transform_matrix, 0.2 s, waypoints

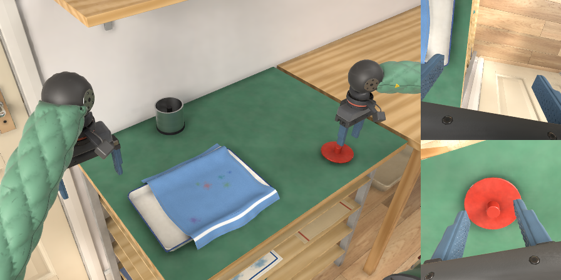R 556 -336 87, 0 0 -100, 0 100 0, 55. L 668 391 244, 0 0 -100, 0 100 0, 110. Base. Camera 41 523 838, 63 -44 -64, -58 -82 -1
right matrix: -1.000 0.001 0.005 0.556 0.001 1.000 0.001 -0.336 -0.005 0.001 -1.000 0.087; gripper: 0.055
left matrix: -1.000 0.000 -0.002 0.668 0.000 1.000 0.000 0.391 0.002 0.000 -1.000 0.244; gripper: 0.110
base: 0.000 0.000 0.000

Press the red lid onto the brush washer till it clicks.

right matrix: -1.000 0.001 0.005 0.563 0.001 1.000 0.001 -0.336 -0.005 0.001 -1.000 0.079
left matrix: -1.000 0.000 -0.002 0.668 0.000 1.000 -0.002 0.391 0.002 -0.002 -1.000 0.244
